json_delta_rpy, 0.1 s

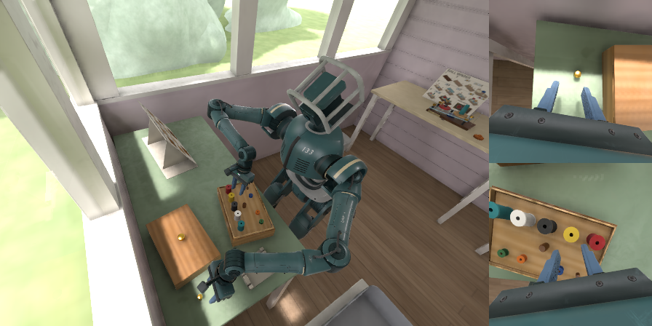R 362 -67 123, 20 6 -98, 29 -96 0, 40. L 650 259 83, 38 -6 -92, -14 -99 1, 44. Base. Camera 723 483 949, -41 -58 -70, -86 51 8

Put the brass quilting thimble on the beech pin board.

{"right": {"position": {"x": 3.5, "y": -22.9, "z": 2.3}}, "left": {"position": {"x": 8.5, "y": -5.3, "z": -3.5}, "rotation": {"roll": 0.0, "pitch": 0.0, "yaw": -1.0}}}
